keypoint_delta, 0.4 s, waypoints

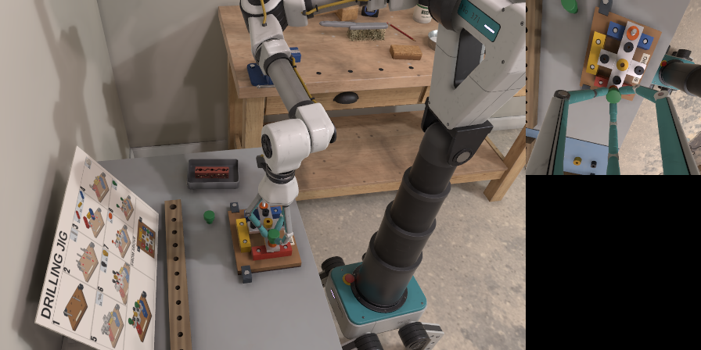R 69 840 625, 0 100 0, 100 0 -3, 23, tips 0 -17 199, 16 9 199, -16 9 198. Camera 944, 4 72 70, 100 -5 0

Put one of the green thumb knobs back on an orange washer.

R501500500530500524469500477t500514496i481491493m517489493
